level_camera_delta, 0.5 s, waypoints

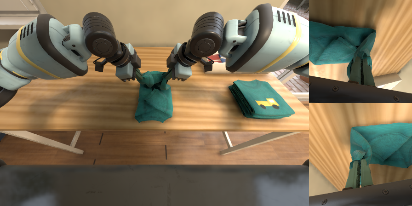R 59 295 348, -31 88 35, 0 37 -93, 5. L -64 295 346, 31 88 35, 0 -37 93, 2. Base. Head 0 55. Camera 1238, 0 82 57, 100 0 0

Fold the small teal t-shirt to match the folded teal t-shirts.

R500530460512500500502 L500530460512500500498 B500500500 E500496
